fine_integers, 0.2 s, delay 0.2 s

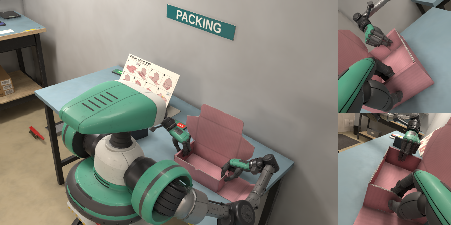R 498 -147 902, -32 25 -91, 1 96 27, 0, tips 16 43 123, 24 55 126, 7 56 127, -10 44 56, -22 42 50. L 479 100 899, 7 -25 -96, -10 96 -26, 6, tips 16 -36 123, 23 -56 124, 6 -57 124, -11 -44 55, -22 -42 50. Base. Camera -466 -665 1911, 62 57 -54, 71 -70 6
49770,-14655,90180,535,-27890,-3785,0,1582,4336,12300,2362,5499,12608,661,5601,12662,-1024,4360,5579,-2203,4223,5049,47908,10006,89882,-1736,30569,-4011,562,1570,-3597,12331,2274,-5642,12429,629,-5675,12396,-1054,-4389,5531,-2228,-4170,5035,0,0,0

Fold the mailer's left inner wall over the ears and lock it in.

50248,-14697,89851,518,-27825,-3715,0,1682,5436,11900,2169,4530,12224,534,4605,12177,-1026,4367,5550,-2152,4187,5112,48464,9890,89534,-1768,30771,-2964,0,1640,-4787,11962,2223,-5311,12314,625,-5432,12254,-1048,-4328,5520,-2184,-4172,5042,-1,-5,-1
